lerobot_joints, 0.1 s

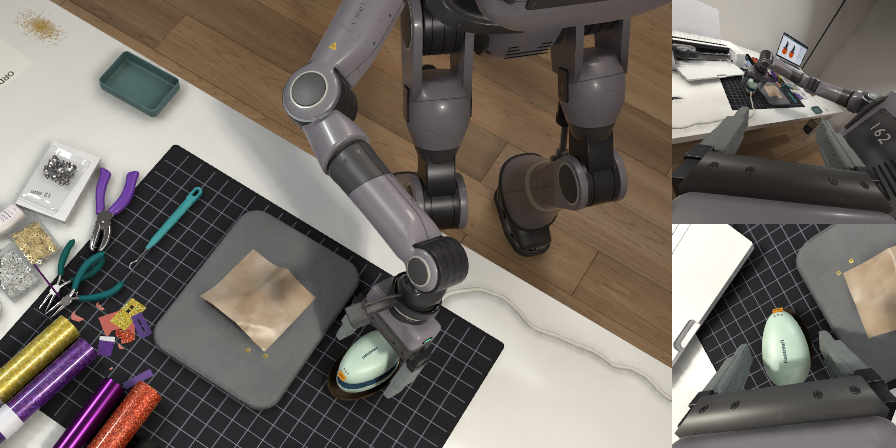R joints 60 42 -55 72 -138 93 84, 567 -421 62, 17 -36 -92, -90 -44 0, 94. L joints 39 35 -16 118 -73 71 -12, 395 88 320, 6 -98 -21, -94 -12 31, 94. Torso joints 312. Camera 1047 -652 1407, -45 15 -88, 20 98 6
{"right_j1.pos": 60.1, "right_j2.pos": 41.8, "right_j3.pos": -55.3, "right_j4.pos": 71.6, "right_j5.pos": -138.4, "right_j6.pos": 93.1, "right_j7.pos": 84.3, "right_grip.pos": 100, "left_j1.pos": 39.2, "left_j2.pos": 35.2, "left_j3.pos": -16.0, "left_j4.pos": 117.8, "left_j5.pos": -73.1, "left_j6.pos": 70.6, "left_j7.pos": -12.0, "left_grip.pos": 100, "t1.pos": 312.0}

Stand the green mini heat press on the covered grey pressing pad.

{"right_j1.pos": 59.0, "right_j2.pos": 41.3, "right_j3.pos": -55.7, "right_j4.pos": 69.7, "right_j5.pos": -139.0, "right_j6.pos": 90.6, "right_j7.pos": 84.1, "right_grip.pos": 100, "left_j1.pos": 39.1, "left_j2.pos": 35.2, "left_j3.pos": -16.0, "left_j4.pos": 117.8, "left_j5.pos": -73.1, "left_j6.pos": 70.6, "left_j7.pos": -12.0, "left_grip.pos": 100, "t1.pos": 312.1}
